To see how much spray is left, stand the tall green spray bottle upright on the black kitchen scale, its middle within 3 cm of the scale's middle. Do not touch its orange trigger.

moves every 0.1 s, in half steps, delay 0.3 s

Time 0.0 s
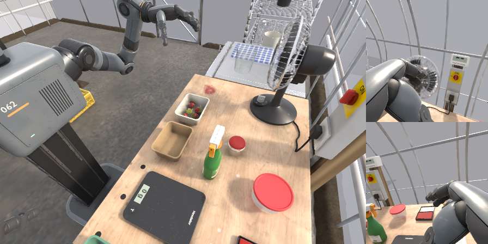C548 R446580265554562558581480446096t517487622i529606624m506607625r482607621e343626251 L498562406546554430412537470096t517513622i529394624m506393625r482393621e421622465

hold
L505508491502502501500
L512518479503506503500
L523532463505508505500
L531544450506512508500
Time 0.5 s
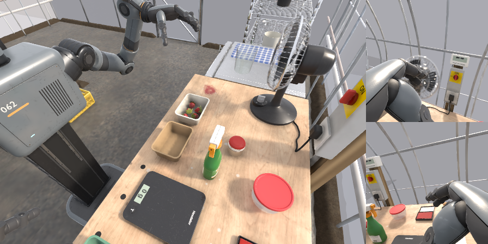C548 R446580265554562558581480446096t517487622i529606624m506607625r482607621e343626251 L498562405546554430412537471096t517513622i529394623m506393625r482393621e421622465

L535554441508514508500
L539558436510516509500
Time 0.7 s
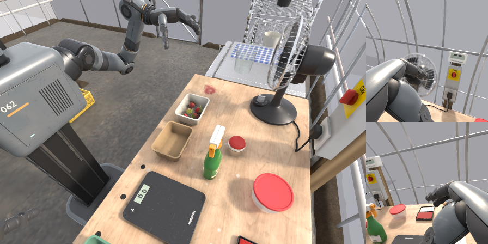C548 R446580265554562558581480446096t517487622i529606624m506607625r482607621e343626251 L499565402544556430411536474096t517513622i529394623m506393625r482393621e421622465

L540560432510516509500
L542560433510516509500e538488490
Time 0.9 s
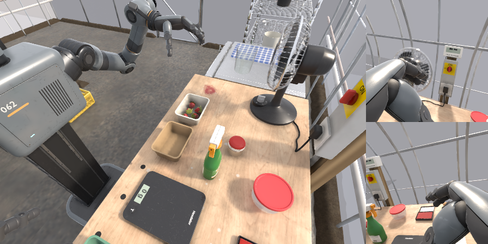C548 R446580265554562558581480446096t517487622i529606624m506607625r482607621e343626251 L503570396538559429408534479096t517513622i529394623m506393625r482393621e422621465

L542560433510516509500e544490485
L542560433510516509500
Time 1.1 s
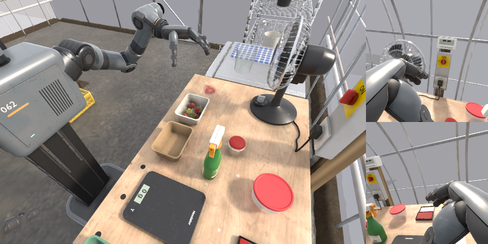C548 R446580265554562558581480446096t517487622i529606624m506607625r482607621e343626251 L507577389532563429406531486096t517513622i529394623m506393625r482393621e425619465

L542560433510516509500
L540560432508516508500
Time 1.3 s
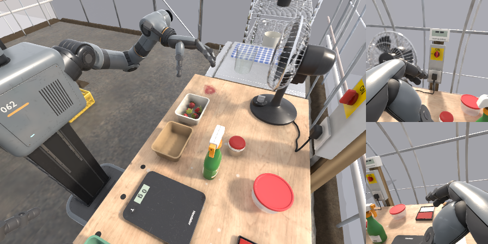C548 R446580265554562558581480446096t517487622i529606624m506607625r482607621e343626251 L511584382525567430404528493096t517513622i529394623m506393625r482393621e429618464

L540560432510516509500e551498465
L540560430510514509500e554502455
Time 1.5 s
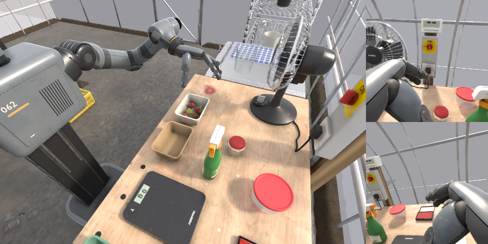C548 R446581265554562558581480446096t517487622i529606624m506607625r482607621e343626251 L515590374518570431403525500096t517513622i529394623m506393625r482393621e434616462

L539556434508514508500
L536552439508514508500
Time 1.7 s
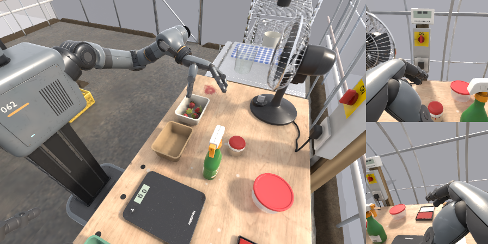C548 R446580265554562558581480446096t517487622i529606624m506607625r482607621e343626251 L519597367511573433403522507096t517513622i529394623m506393625r482393621e439615460

L528542452507512506500
L520528466505508505500
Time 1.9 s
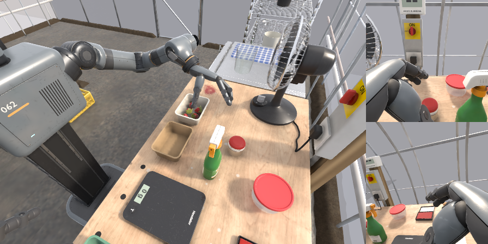C548 R446580265554562558581480446096t517487622i529606624m506607625r482607621e343626251 L523604359505576435402518513096t517513622i529394623m506393625r482393621e445615455

L512516480
L505506491
